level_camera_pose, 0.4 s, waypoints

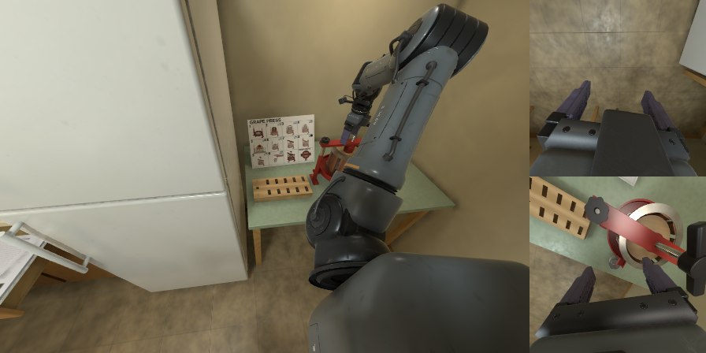R 378 445 678, 3 100 7, 71 -7 70, 84. L -202 758 -224, 0 100 0, 8 0 100, 94. Base. Head -85 46. Camera 1531, 0 72 69, 100 0 0
R595611419503600507571493570084 L450690194500600500508500600094 B500500500 E500500

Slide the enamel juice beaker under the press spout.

R596635409507599516594488531084 L449690194 E501500
